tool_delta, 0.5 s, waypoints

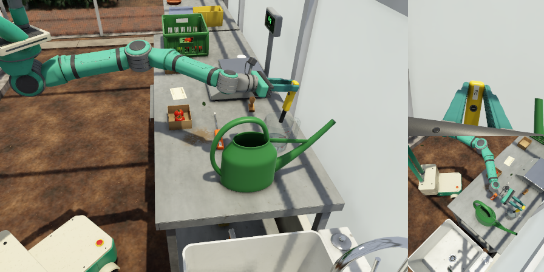R 347 620 1105, 96 18 23, 23 1 -97, 31. Camera 1826, 0 62 79, 100 0 0

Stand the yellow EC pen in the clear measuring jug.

R412500522500500500469
